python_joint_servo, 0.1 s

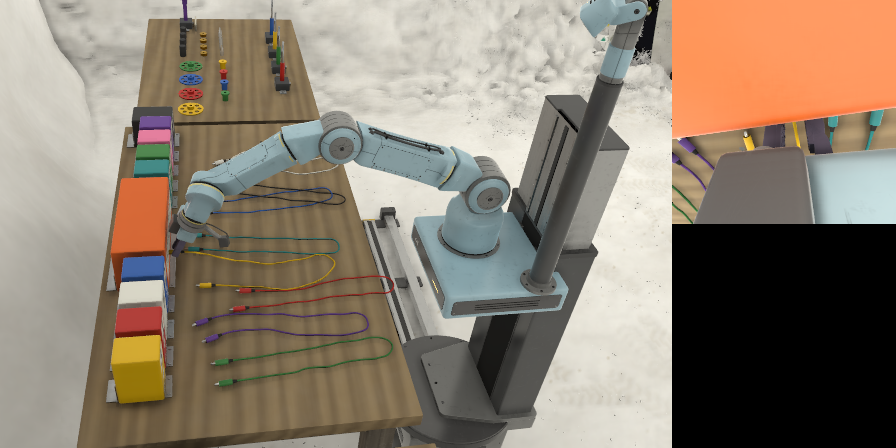R joints 0 63 2 57 -14 40 -7, 820 6 54, 42 0 -91, -1 -100 0, 18. Torso joints 539. Base. Camera 719 1279 1138, -18 -77 -62, -98 17 7
arm.servo_j([0.005, 1.105, 0.033, 0.998, -0.237, 0.699, -0.128])
arm.gripper.move(0.018)
torso.move(0.539)
base.move(0.000, 0.000, 0.000)

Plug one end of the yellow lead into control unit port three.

arm.servo_j([0.005, 1.090, 0.032, 1.015, -0.236, 0.695, -0.126])
arm.gripper.move(0.026)
